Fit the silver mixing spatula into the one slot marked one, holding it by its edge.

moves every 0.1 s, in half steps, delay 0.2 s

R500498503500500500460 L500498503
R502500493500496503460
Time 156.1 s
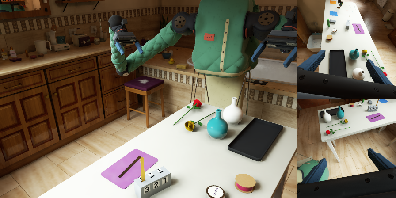C523 R478567554541565436423487438110e450620677 L602557451435561456447504585110e756563492

R502502476501492510460
R502506455499486517460 L501496501
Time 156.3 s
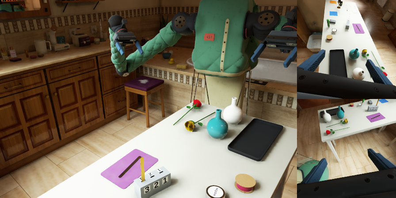C523 R478567554541565436424487437107e450620677 L602557451435561456447504585110e756563492

R504508439499480523460
R506512424500476527461e473480411
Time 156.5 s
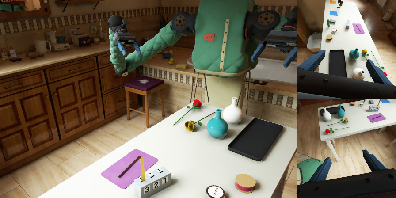C523 R478568549540568438428482433066e447618672 L602556451435562456447504585110e756563492

R505512414500476530500e478482396
R507514407499474531500e484486387
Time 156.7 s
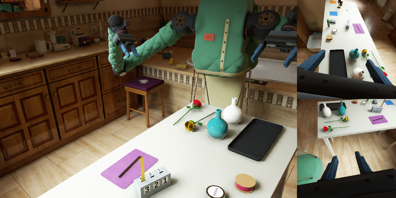C523 R479569541539571442436476427027e444615664 L602556451435562456447504585110e756563491

R507516407497474530500e491486389
R507518401497476530500e496486389
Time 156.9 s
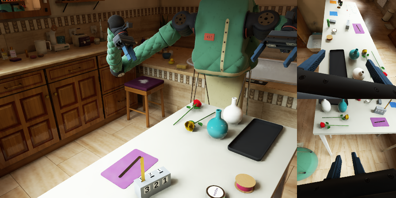C523 R479571531536576446446469422027e442613652 L602557451435562456447504585110e756563492

R506520397499476531500e502484387
R506520394499474531500e506484388
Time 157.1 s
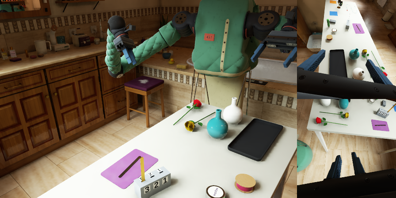C523 R480573520533579449457464417027e441612642 L602557451435562456447504585110e756563492

R506522397500474530500e510482393
R506524394500476530500e513480396
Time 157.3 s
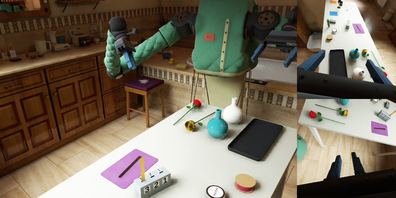C523 R480576509529583452469460414027e441610630 L602556451435562456447504585110e756563492

R506524394497476530500e515478402
R504524395497476530500e518478405
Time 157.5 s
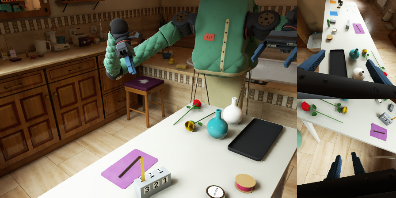C523 R481579497524586455482458411027e442607619 L602557450435562456447504585110e756562492

R503524394497474530500e521476407
R504526395499476528500e524474410
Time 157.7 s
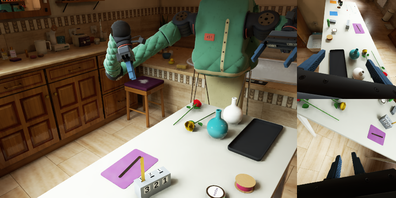C523 R481581486519588456495457410027e444605610 L602557451435562456447504585110e756563492

R505528393499476531500e526472411
R503528397499474531500e528472415
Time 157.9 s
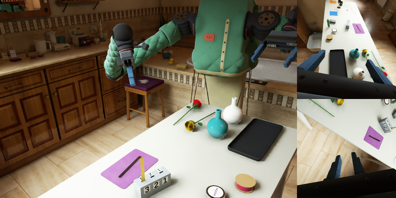C523 R482584474514590458508457410027e446601601 L602556451435562456447504585110e756562492

R501528398497474530500
R503530397497474530500
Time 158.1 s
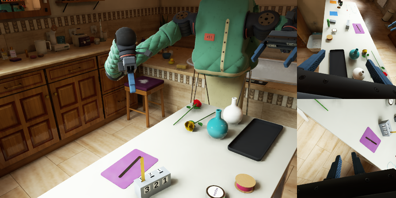C523 R482588463507591459521459411027e448598592 L602557450435562456447504585110e756563492

R503530400497474530500
R503530405499474531500
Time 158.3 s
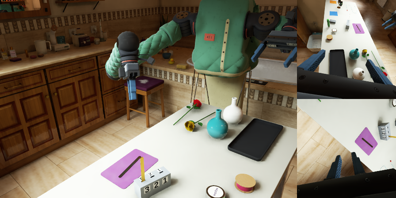C523 R482591452501591459534461414027e451595584 L602557451435562456447504585110e756563492

R501530412497476530500e540478431
R502532414497474530500e542482434
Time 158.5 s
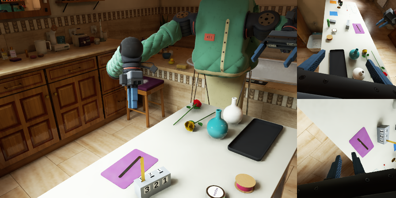C523 R482595442495591460546466418027e453591577 L602557450435562456447504585110e756563492

R502532419497474530500e541482438
R500532424499474531500
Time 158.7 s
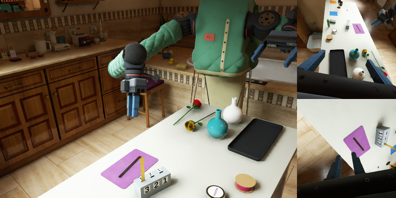C523 R482598432489590459556471423027e457589571 L602557451435561456447504585110e756562492

R500532432499474531500
R500532438497474530500
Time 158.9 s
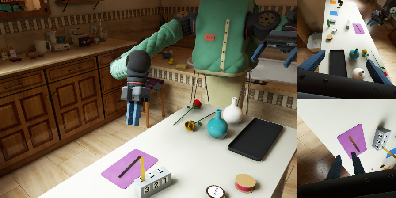C523 R482602424483589458567479428027e460586566 L602557451435561456447504585110e756563492

R497534443497474530500
R498530453497476527500
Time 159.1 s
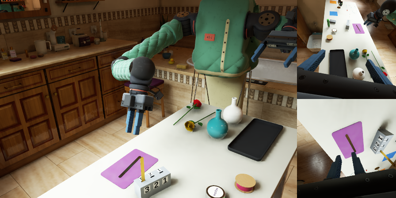C523 R482606417477587456575487435027e463584561 L603557451435561456447504585110e756563492

R496530463499480523500
R498530472498486515500
